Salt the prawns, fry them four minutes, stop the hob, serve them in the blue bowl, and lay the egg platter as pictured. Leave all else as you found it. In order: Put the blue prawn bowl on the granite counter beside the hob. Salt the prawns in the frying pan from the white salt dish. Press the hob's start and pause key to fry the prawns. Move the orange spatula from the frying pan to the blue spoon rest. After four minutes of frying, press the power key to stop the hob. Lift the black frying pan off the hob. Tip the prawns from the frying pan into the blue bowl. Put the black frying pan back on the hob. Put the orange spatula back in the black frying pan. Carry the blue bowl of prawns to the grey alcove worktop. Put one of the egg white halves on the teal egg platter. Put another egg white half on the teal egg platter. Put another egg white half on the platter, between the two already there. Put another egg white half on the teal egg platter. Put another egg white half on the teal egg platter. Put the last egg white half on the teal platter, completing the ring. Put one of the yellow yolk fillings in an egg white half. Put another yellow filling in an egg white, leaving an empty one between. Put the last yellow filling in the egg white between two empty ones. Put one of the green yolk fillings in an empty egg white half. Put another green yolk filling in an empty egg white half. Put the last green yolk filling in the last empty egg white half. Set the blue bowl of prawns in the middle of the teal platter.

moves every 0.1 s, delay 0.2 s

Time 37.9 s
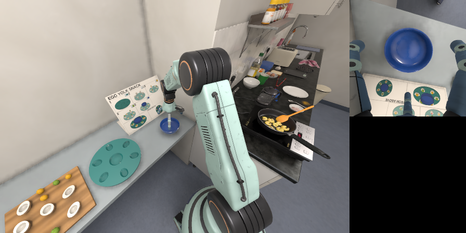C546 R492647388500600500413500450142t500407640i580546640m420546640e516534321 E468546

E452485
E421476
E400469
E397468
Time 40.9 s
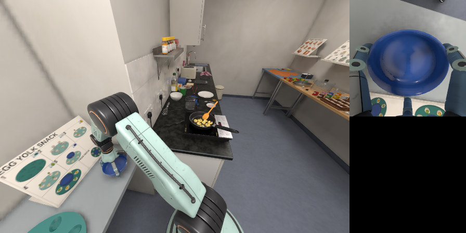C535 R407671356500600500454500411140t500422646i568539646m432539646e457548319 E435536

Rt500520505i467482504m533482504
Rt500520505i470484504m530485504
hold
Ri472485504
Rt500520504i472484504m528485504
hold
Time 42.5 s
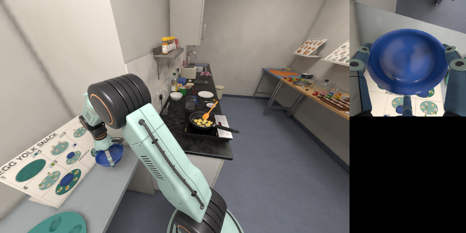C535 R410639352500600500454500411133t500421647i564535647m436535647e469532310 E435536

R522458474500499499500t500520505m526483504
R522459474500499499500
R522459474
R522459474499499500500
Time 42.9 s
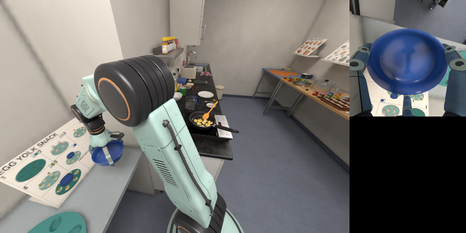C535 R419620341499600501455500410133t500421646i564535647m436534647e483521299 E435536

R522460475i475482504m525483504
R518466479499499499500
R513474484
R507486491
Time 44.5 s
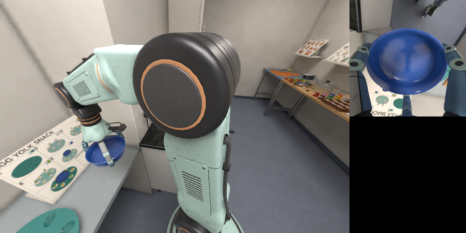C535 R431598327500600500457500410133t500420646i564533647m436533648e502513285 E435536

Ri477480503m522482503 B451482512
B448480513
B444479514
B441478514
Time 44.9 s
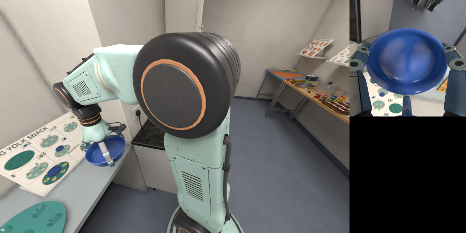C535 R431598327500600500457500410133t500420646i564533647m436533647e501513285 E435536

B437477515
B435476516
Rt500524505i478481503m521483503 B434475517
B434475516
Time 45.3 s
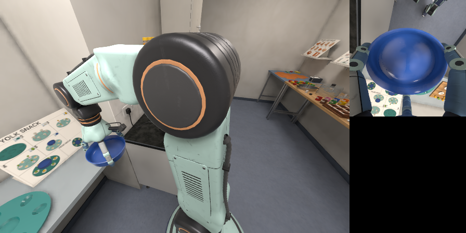C535 R431598327500600500457500410133t500419646i564532647m436532647e500513286 E435536

B433475516
B434476516
B434476517
Rm520483503 B436476516
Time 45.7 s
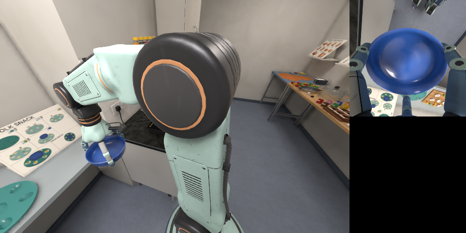C535 R431598327500600500457500410133t500420646i564532647m436533647e500513285 E435536

B438477515
B440478515
B443479514
B448480513
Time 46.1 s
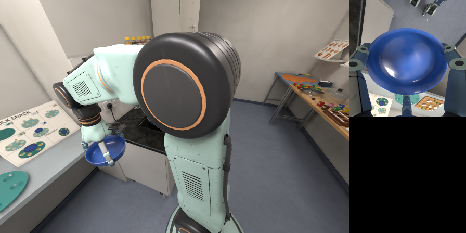C535 R431598327500600500457500410133t500420646i564532647m436532647e504513285 E435536

Rt501524505i479481503m519483503 B453482512
B457484510
B462486509
B468489508
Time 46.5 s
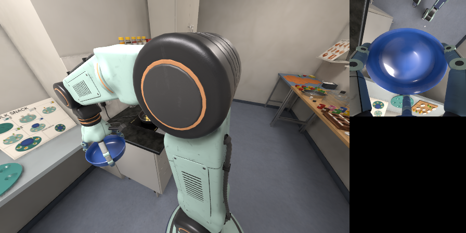C535 R431598327500600500457500410133t500420646i564532647m436532647e501513285 E435536

Rt501525506m518483503 B473491507
B479493505
B485494504
B491497502
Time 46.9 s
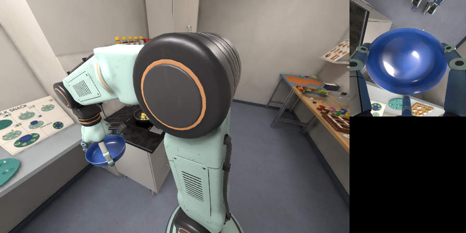C535 R431598327500600500457500410133t500420646i564532647m436532647e503513285 E435536

hold
Rt501526506i480481503m518484503 B500499500
B501497500
B501495500
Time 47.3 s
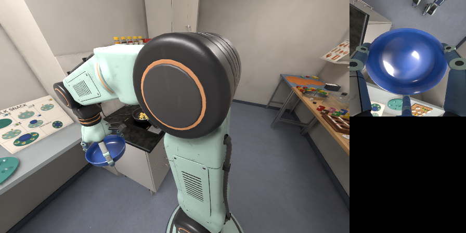C535 R431598327500600500457500410133t500420646i564532647m436532647e504513285 E435536

B500493500
B500491500
Ri481481503m517484503 B500489500
B501488500
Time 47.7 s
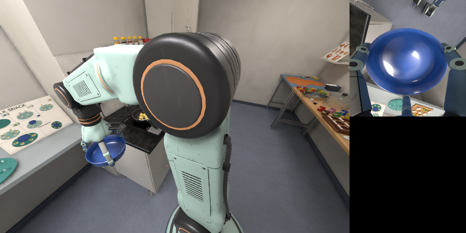C535 R431598327500600500457500410133t500420646i564532647m436532647e504513285 E435536

B501486500
B501485500
B501483500
B501481500
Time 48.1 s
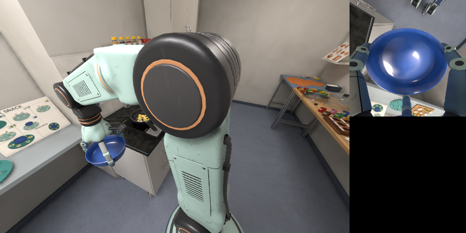C535 R431598327500600500457500410133t500420646i564532647m436532647e504513284 E435536

B501480500
B501479500
B501477500
B502475499
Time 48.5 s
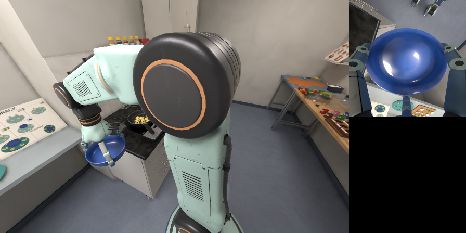C535 R431598327500600500457500410133t500420646i564532647m436532647e503513284 E435536

B502474499
B502473500
B502472500
B502470500
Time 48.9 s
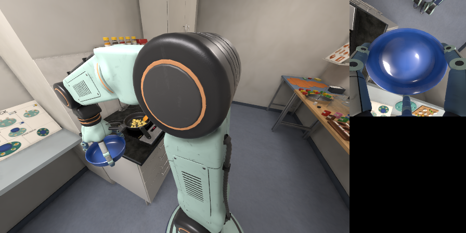C535 R431598327500600500457500410133t500420646i564532647m436532647e504513285 E435536

B502469500
B502468500
B502467500
B502465500
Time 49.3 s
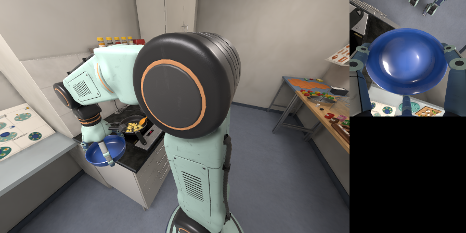C535 R431598327500600500457500410133t500420646i564532647m436532647e503513283 E435536

B502464500
B502464499
B502463499
B502463500
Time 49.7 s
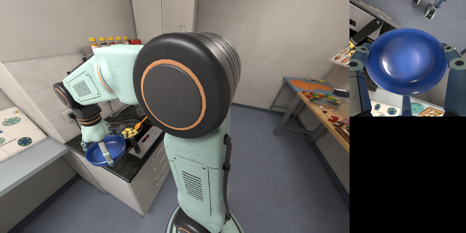C535 R431598327500600500457500410133t500420646i564532647m436532647e503513283 E435536

B503462500
B503461500
B503460500
B502460500
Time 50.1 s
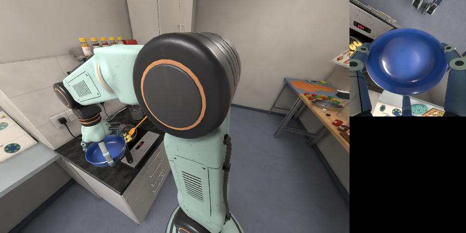C535 R431598327500600500457500410133t500420646i564532647m436532647e503513283 E435536

B502461500
B502461500
B503460499
B503460499
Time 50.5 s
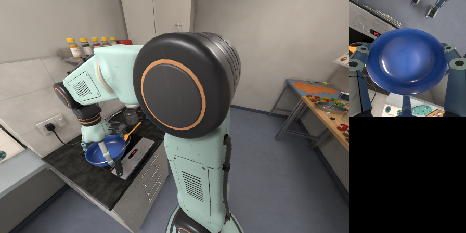C535 R431598327500600500457500410133t500420646i564532647m436532647e503513283 E435536

B503460500
B502460500
B502460500
B502460500
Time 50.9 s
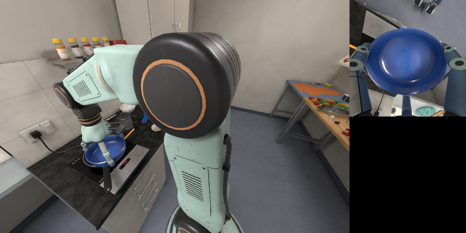C535 R431598327500600500457500410133t500420646i564532647m436532647e503513283 E435536

B503461500
B503461500
B502462499
B502462499
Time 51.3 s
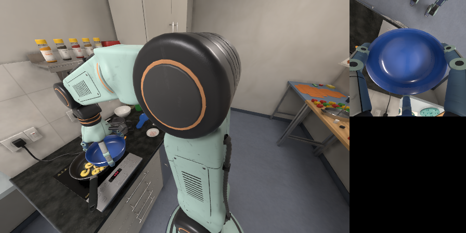C535 R431598327500600500457500410133t500420646i564532647m436532647e503513283 E435536

B502462500
B503464500
B503465500
B502465500
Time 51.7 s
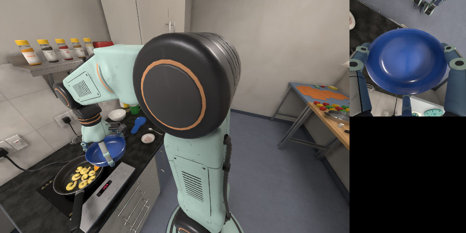C535 R431598327500600500457500410133t500420646i564532647m436532647e503513283 E435536

B502465500
B502466500
B502469500
B502469500
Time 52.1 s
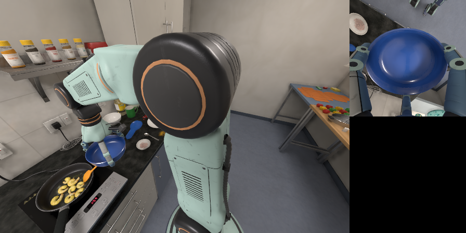C535 R431598327500600500457500410133t500420646i564532647m436532647e503513283 E435536

B502470499
B502472499
B502473500
B501475500
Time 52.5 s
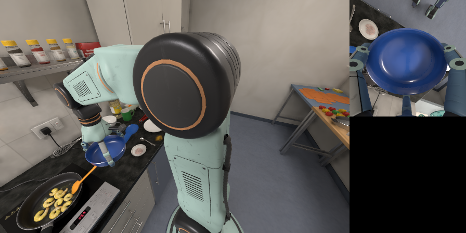C535 R431598327500600500457500410133t500420646i564532647m436532647e503513283 E435536

B501476500
B501477500
B502478500
B502480500
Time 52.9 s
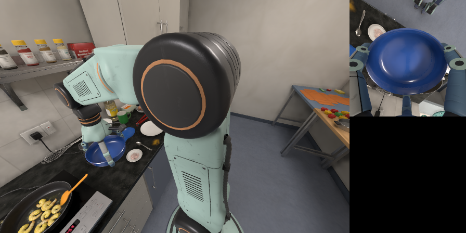C535 R431598327500600500457500410133t500420646i564532647m436532647e503513284 E435536

B501482500
B501483500
B501485500
B501487500
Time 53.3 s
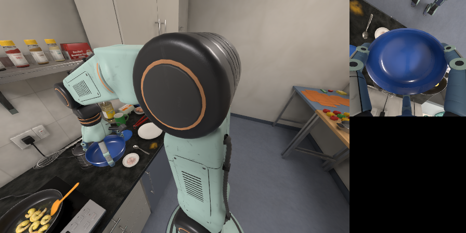C535 R431598327500600500457500410133t500420646i564532647m436532647e504513284 E435536

B500488500
B500490500
B501492500
B501494500
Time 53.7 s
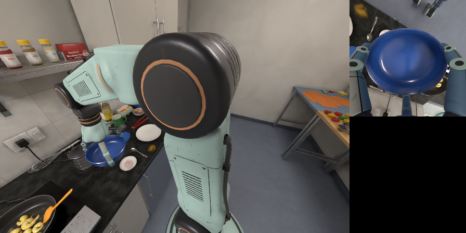C535 R431598327500600500457500410133t500420646i564532647m436532647e504513284 E435536

B500496500
B500498500
hold
hold
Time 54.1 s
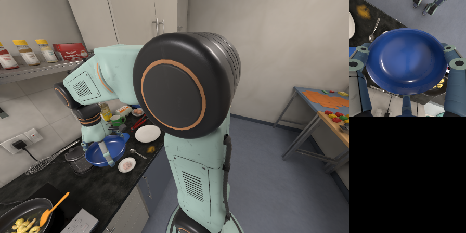C535 R431598327500600500457500410133t500420646i564532647m436532647e504513285 E435536

hold
hold
hold
E509503
E534512
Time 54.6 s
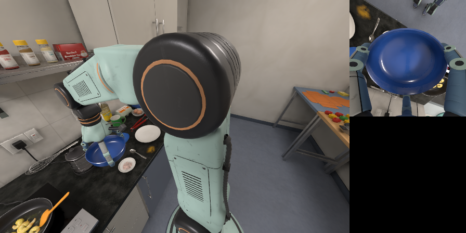C535 R431598327500600500457500410133t500420646i564532647m436532647e504513285 E435536

E567524
E598536
E618543
E621544
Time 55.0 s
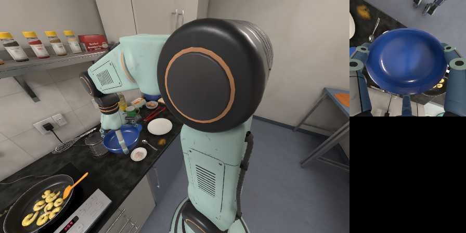C539 R449597338500600500442500418133t500420646i564532647m436532647e513512284 E445539

E607539
E578528
hold
hold
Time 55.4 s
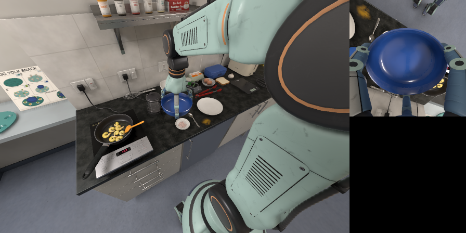C549 R507593350500600500410500456133t500420646i564532647m436532647e538508272 E474550

hold
hold
hold
hold
hold
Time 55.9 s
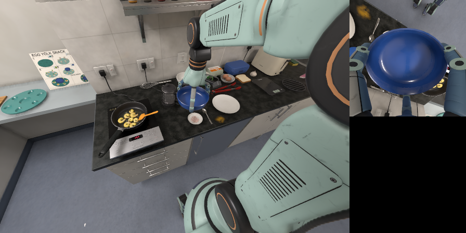C551 R519592349500600500406500466133t500420646i564532647m436532647e542508268 E480552

R491515503500498500500
R482532506500496500500
R476542508500495500500
R474544509500495500500
R474546508500495500500
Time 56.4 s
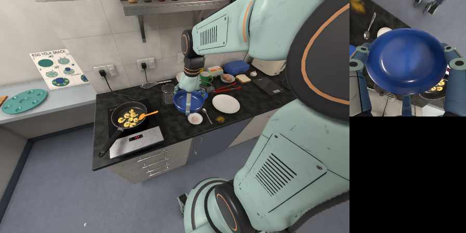C551 R514602351500600500408500462133t500420646i564532647m436532647e540508273 E480552

R474546508501495500500
R473547508501495501500
R475546508500495501500
R480548507500496500500
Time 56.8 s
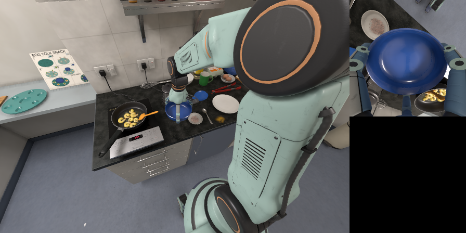C551 R503622355501600500411500454133t500420646i564532647m436532647e533513286 E480552

R486548505501497500500
R493541502
R498533500
R500523500
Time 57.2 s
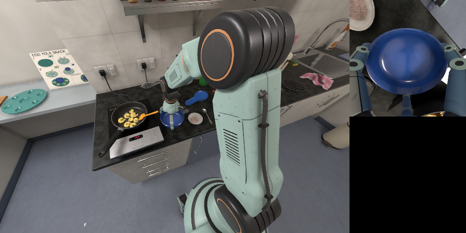C552 R495644357501600500414500450133t500420646i564532647m436532647e525521299 E480552

R500515500t500518505i485487503m513489503
R500506500t500506502i495495502m504496502
Rt500499500i501500500m499500500
Rt500497500i502501501m498501501
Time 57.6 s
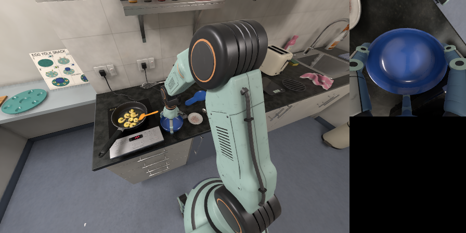C552 R495653357500600500414500450135t500419646i565533647m435533647e521526305 E480552

Rt500496500i503501501m497501501
Rt500493496i511509495m489509495
Rt500491495i512510494m489511494
Rt500495496i509509494
Rt500500499i503504498m497504498
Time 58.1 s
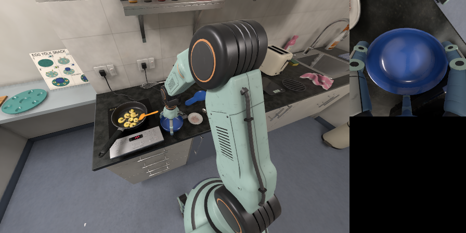C551 R495653358500600500414500450142t500412644i571537646m428537646e521526305 E480552

Rt500503501i499500500m501500500
hold
Rt500501501
hold
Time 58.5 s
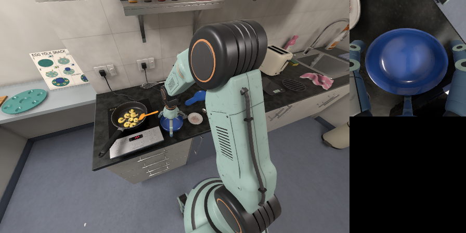C551 R495653357500600500414500450142t500409641i579545641m421546642e521526305 E480552

hold
R500482500
R502464498t500506504i495497504m506497504
R512459490500502500500t500512505i490494505m511494505
R524465483500503500500t500511504i489494504m511494504
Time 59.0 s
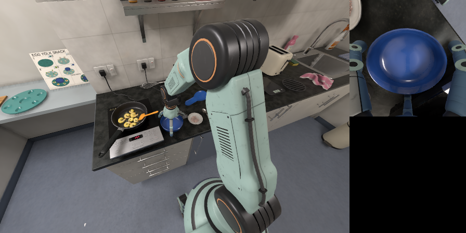C552 R495650357500600500414500450142t500410642i578545642m422545642e522525303 E480552

R536476482499504500500t500508502i489494502m509494502
R544487487499506500500i489494500m511494500
R546498504499508500500t500503500i491495500m509495500
R544507523500509499500t500505500i496498500m503498500
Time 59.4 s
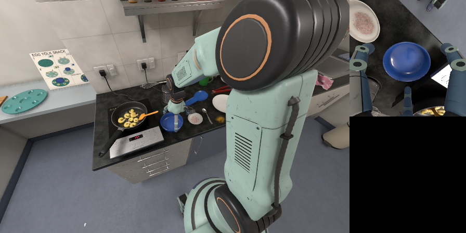C551 R504635352500600500412500453138t500422647i566538647m434538647e531515291 E480552

R540512535500509499500t500510500i498499500m502499500
R535514539500508499500t500502501i495498501m504497501
R529513534500506499500t500507502i484491501m516491501
R523511527500505499500t500503499i500500499m500500499
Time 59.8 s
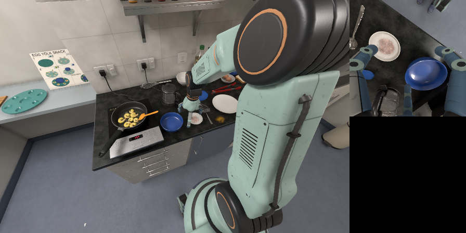C551 R523636359499600500406499465122t500429647i559534647m441534647e537516295 E480552

R513506515i504502499m496502499
R504502505501501500500
hold
hold
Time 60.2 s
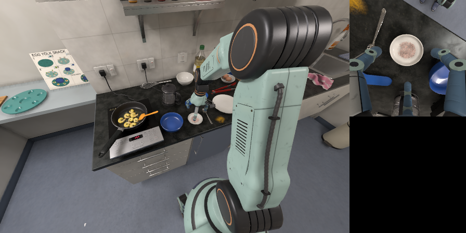C552 R533641370500600499404500472107t500434648i551530647m448530647e539522304 E480552

R502513499
R503526498
R503530498
R502527499
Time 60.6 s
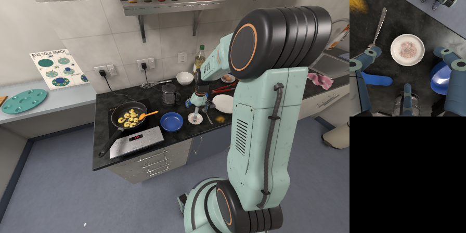C551 R534643370500600500404500472115t500434646i556533647m443533647e539522306 E480552

R501524500
R500521500
R500513500
hold
